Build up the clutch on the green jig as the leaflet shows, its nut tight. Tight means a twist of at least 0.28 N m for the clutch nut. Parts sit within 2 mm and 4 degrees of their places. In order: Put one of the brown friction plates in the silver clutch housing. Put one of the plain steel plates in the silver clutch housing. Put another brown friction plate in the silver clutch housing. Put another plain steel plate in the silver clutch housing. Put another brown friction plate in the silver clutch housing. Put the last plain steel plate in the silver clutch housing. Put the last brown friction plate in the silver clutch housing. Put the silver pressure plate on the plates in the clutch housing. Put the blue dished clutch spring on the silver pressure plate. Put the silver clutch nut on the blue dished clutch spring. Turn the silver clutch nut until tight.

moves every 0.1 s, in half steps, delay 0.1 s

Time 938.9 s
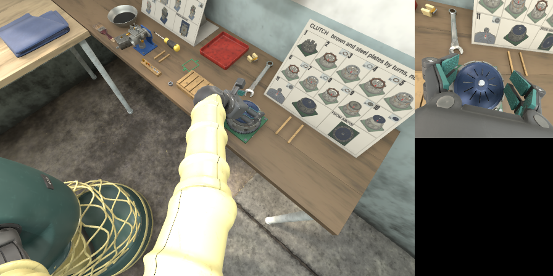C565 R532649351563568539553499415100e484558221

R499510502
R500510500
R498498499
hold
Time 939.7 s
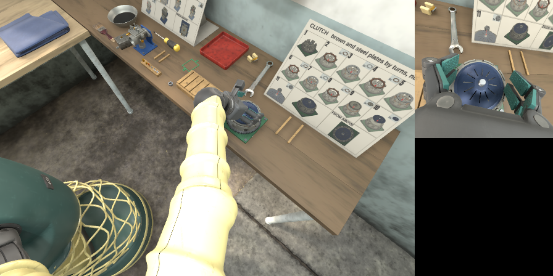C565 R532650351563568539553499415100e485558222

R500500500500500500511
hold
hold
hold
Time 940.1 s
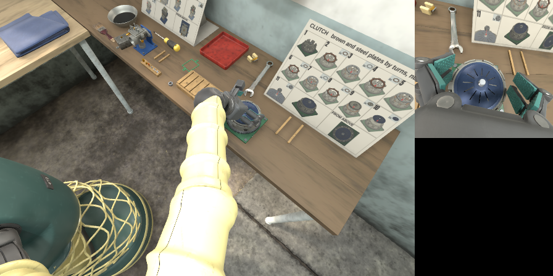C565 R532650351562568539553499415112e485558222

hold
R498492499
R496482499
R491462501
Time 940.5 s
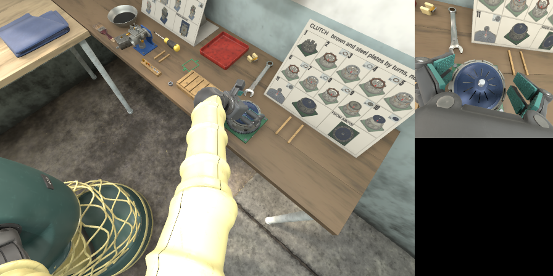C565 R532649351562568539553499415112e485558221

R482442504500500500460
R458444520500496500460
R430462538500494500460
R415476552500494500460
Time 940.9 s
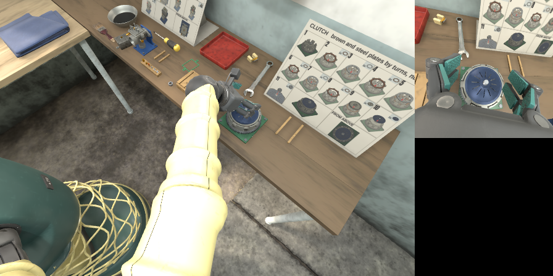C565 R525639354562568540555500416083e481553220

R407482558500492500462
R405488557500492500500
R407490558500492500500
R407496558500492500500
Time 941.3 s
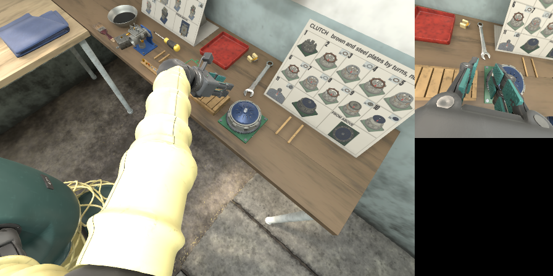C565 R505635366560567544559500419033e477547230

R405502559500490500500
R405508559500490500500
R407514558500490500500
R408518556502490501500
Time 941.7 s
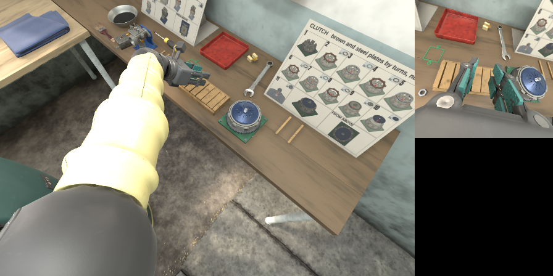C565 R484636379557567547565499424033e471544244

R410524556502488501500
R410526556500488500500
R413528553500490500500
R426534545500492500500
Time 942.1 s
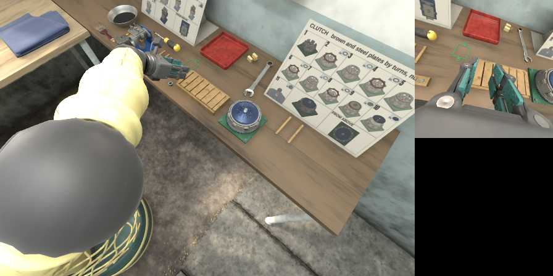C565 R464641391553567552570499429033e466543260

R444544534
R465542522502498501500
R482536511
R492522504
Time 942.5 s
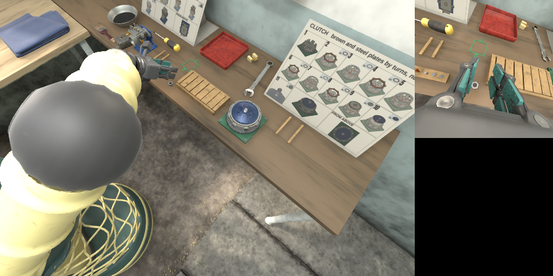C565 R454650398551567554572500431033e463547273

R498512499
hold
R500500500
hold
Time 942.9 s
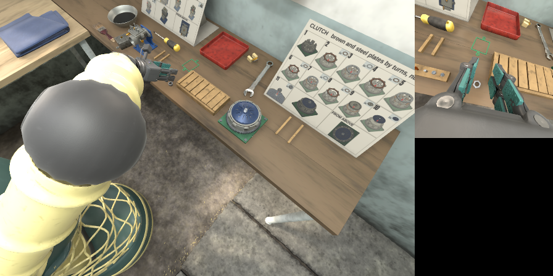C565 R453653398551567554572500431033e463548275

hold
hold
hold
hold
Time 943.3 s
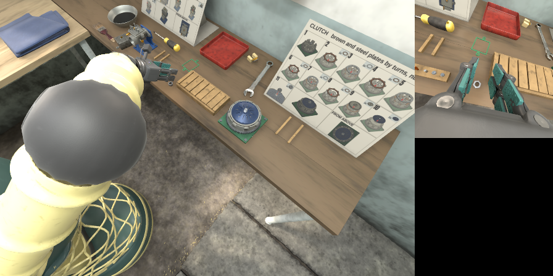C565 R453653398551567554572500431033e463549275

R497512501500498500495
R494524504
R494538504
R495544503
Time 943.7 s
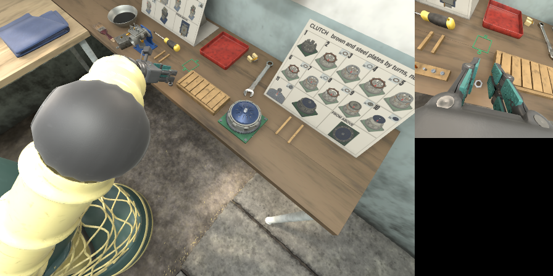C565 R452656399551567554573500432028e464550276

R498540499
R500526500
R498516499
R498508499
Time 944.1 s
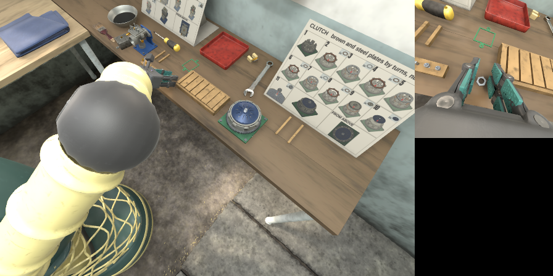C565 R452664399551567554573500432028e465555280

hold
hold
R500500500500500500472
hold
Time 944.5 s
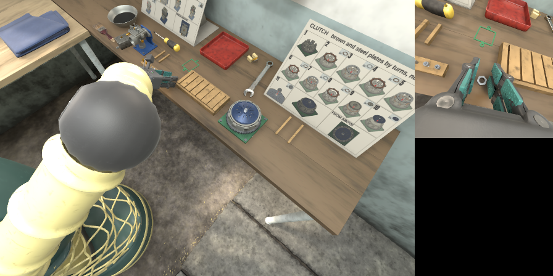C565 R452664399551567554573500432028e465555280

hold
hold
hold
hold
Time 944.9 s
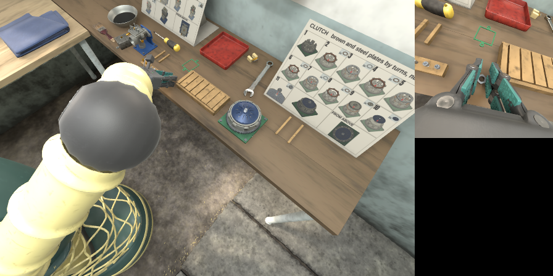C565 R452664399551567554573500432018e466555280

R499492502
R499478502
R500454500
R506436496e485460470
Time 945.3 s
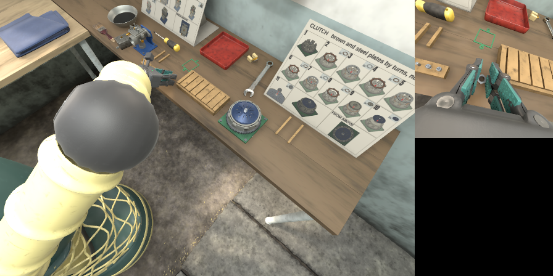C565 R452661399551567554573500432018e465554280

R527432482500504500500
R551436466500508500500
R569444456500510500500
R580450451500512500500
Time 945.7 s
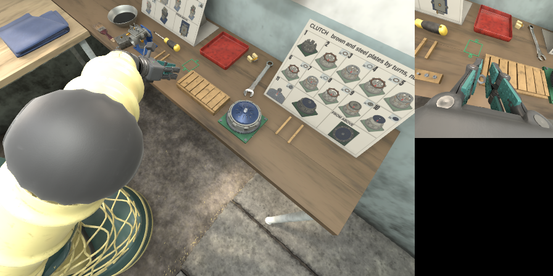C565 R460647394553567553570500429018e464546270

R583458447498512499500
R586466444498512499500
R590476444500512500500
R593482442500510500500
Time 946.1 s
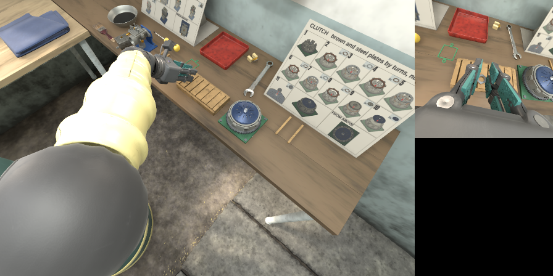C565 R478638382557567548564500423018e468543253

R593490442500508500500
R591498442501508498500
R594500440501508498500
R594500440500508500500
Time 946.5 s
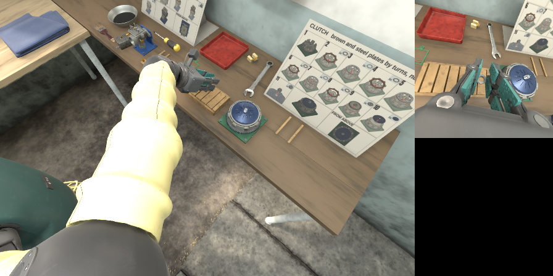C565 R499637369560567544559500419018e474545238

R594500440500508500500
R591502442500506500500
R588506445498506499500
R578508450498506499500
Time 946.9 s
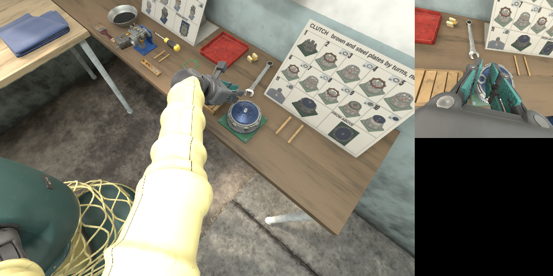C565 R520637356562567541555501417018e479550224

R548514470501504498500
R521518486
R505514497
R500506500500502500500
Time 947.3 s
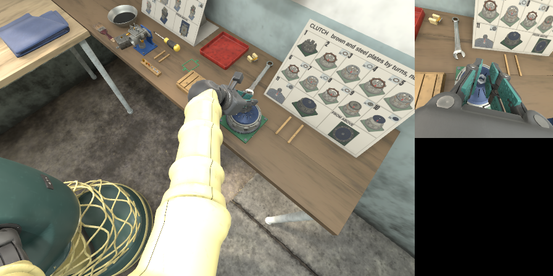C565 R529641350563567540553500415018e482554217

hold
hold
hold
hold
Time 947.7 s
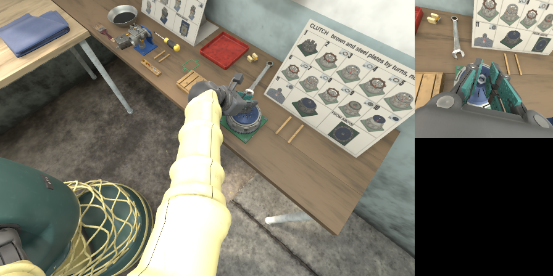C565 R529641350563567539553500415018e482554218

hold
hold
hold
hold
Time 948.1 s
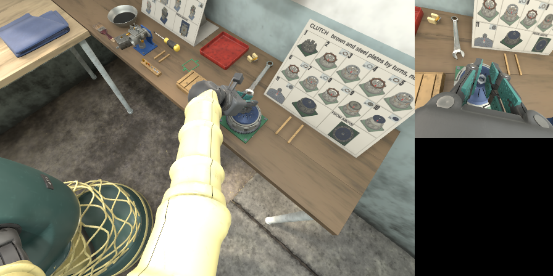C565 R529641350563567539553500415018e482554218

hold
hold
R500504500
R500508500497500501500
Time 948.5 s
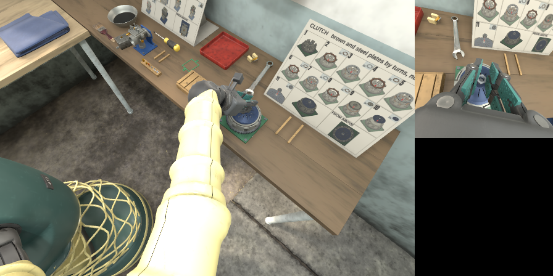C565 R529641350563567539553500415018e482554218

R500510500
R500508500
R500508500
R500510500
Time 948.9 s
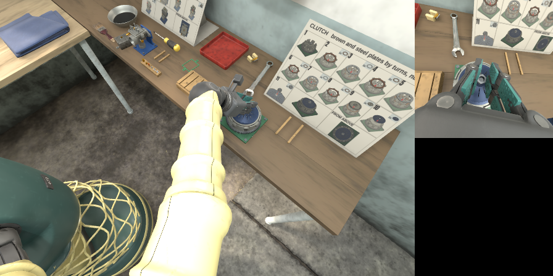C565 R529643350563568539553500415018e482555219

R499510502
R499500502
hold
hold
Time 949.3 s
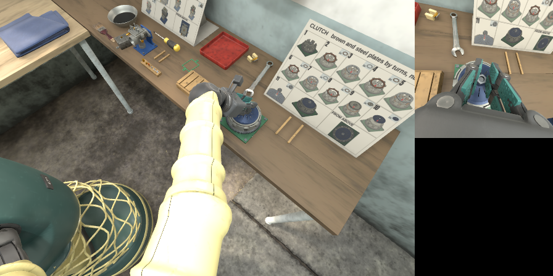C565 R529644350563568538552499415018e483555219

hold
hold
hold
R499500502502500501515
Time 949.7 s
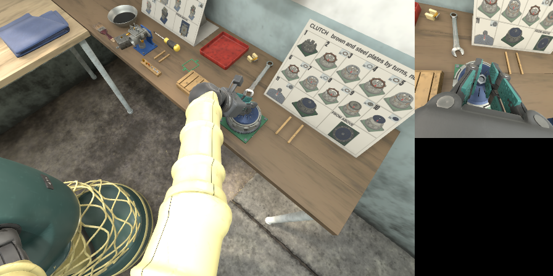C565 R529644350563567538553500415018e483555219

R499500502502500501513
hold
hold
R500498500
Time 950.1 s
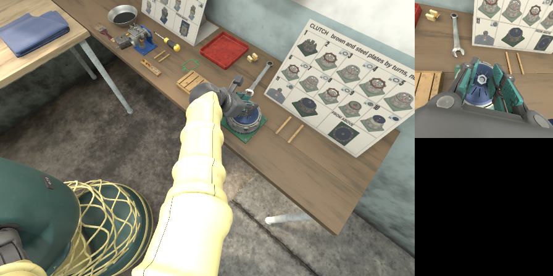C565 R529644350563567539553500415031e483555219

R500494500
R500490500497498503500
R498488499489492509500
R497488501482484517500
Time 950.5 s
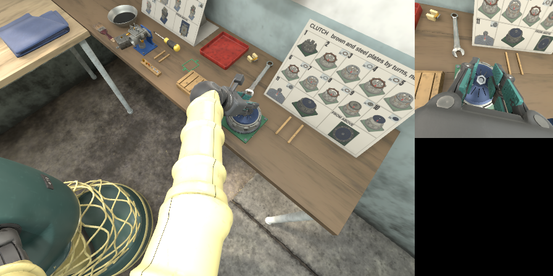C565 R529643350561569538554500416031e483555218

R497492501479482520500
R499496502478480522500
R499500502475480523500
R500500500475482523500
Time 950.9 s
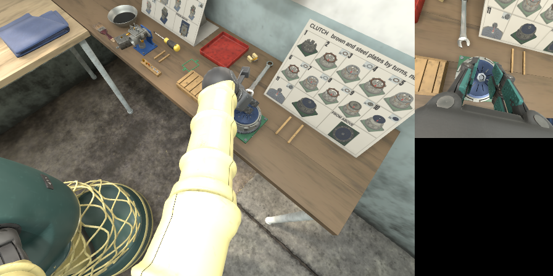C565 R529641350544583533565495424031e482554219

R500500500476482522500
R500500500478480522500
R499502502477480524500
R500502500475482523500
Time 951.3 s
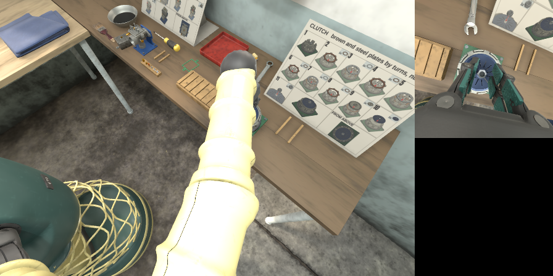C565 R529641350525594522576495436031e485559223

R497502501476482522500
R497502501477482520500
R500502500479482520500
R500504500482486517500
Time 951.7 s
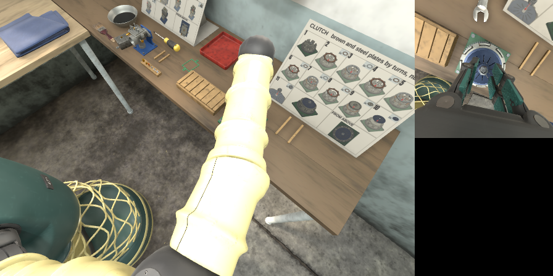C565 R529642350506600507585498448031e488564232

R500504500491492510500
R500502500
R498500499498500499500
hold
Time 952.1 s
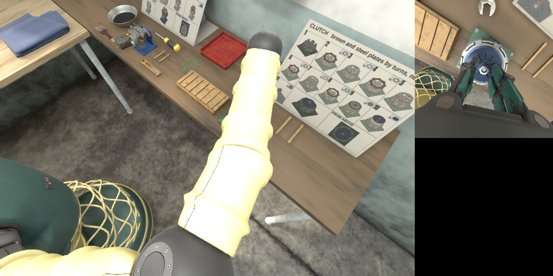C565 R529643350500600501588501452031e489567237

hold
hold
hold
R500500500
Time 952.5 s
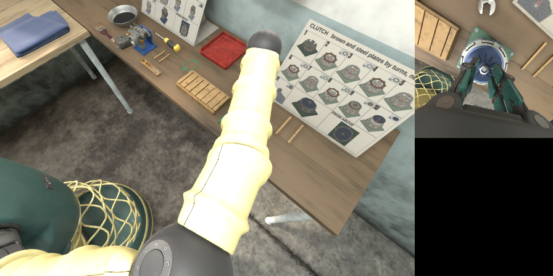C565 R529643350500600500588500452031e489567238

hold
hold
R499502497
R497504497500496500500
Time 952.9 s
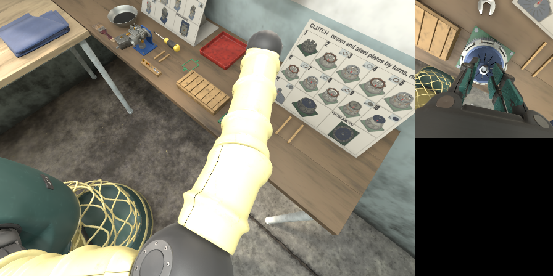C565 R529643350500600500588500452031e489567238

R499502497500478500500
R500502500500456500500
R500504500500428500500
R498504499500406500500
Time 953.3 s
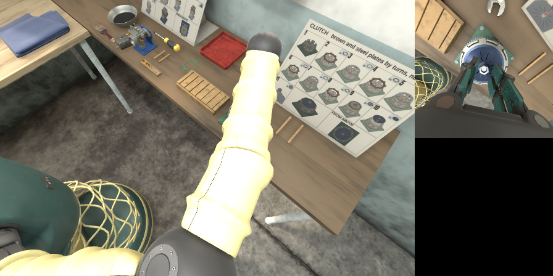C565 R529644349500600500597500475031e490568237

R498504499500396500500
R497504501500394500500
R500504500500396500500
R500504500500396500500
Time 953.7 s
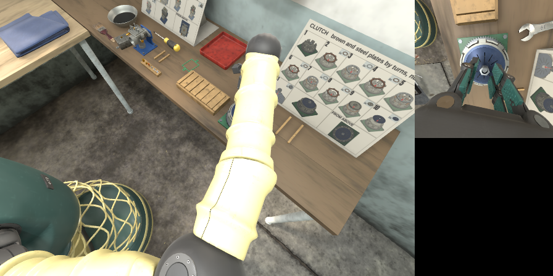C565 R529645349500600500586500550031e493575235

R499502502500394500500
R497504501500394500500
R498504499502396501500
R500504500502394501500
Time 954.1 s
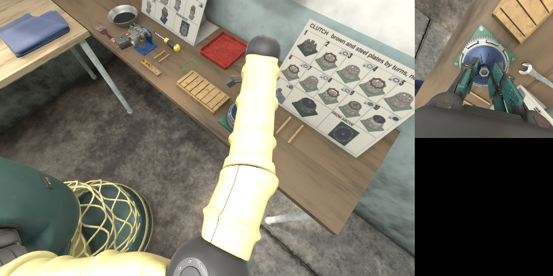C565 R529645349500600500525500597031e495580234

R499502502501394498500
R497504501501398498500
R498504499500418500500
R500502500500442500500
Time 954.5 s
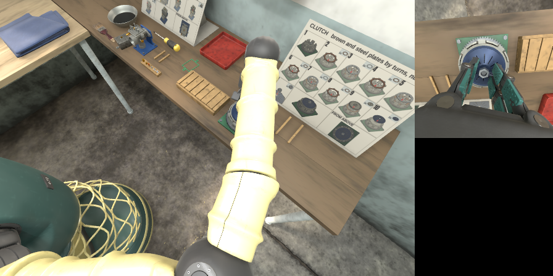C565 R529646349500600500450500587031e497585233

R500502500500468500500
hold
hold
R499500502500502500469
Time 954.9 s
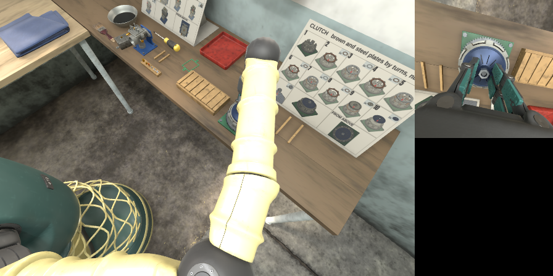C565 R529647349500600500433500575031e498587233

R499500502
hold
hold
hold
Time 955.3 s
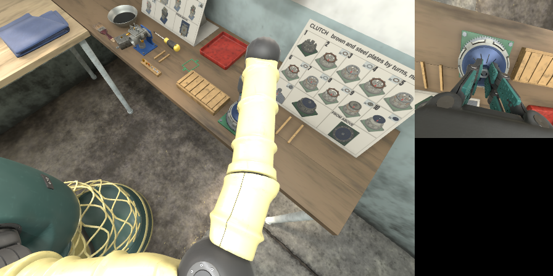C565 R529647350500600500434500575015e498587233

hold
R498498499500522500500
R498498499500546500500
R498498499498572499500
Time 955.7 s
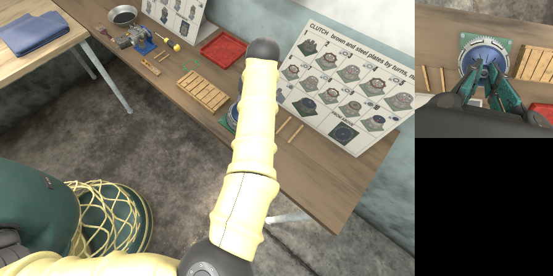C565 R529647350500600501443499582015e498587233

R498498499498592499500
R498498499500602500500
R498498499500602500500
R498498499499602502500
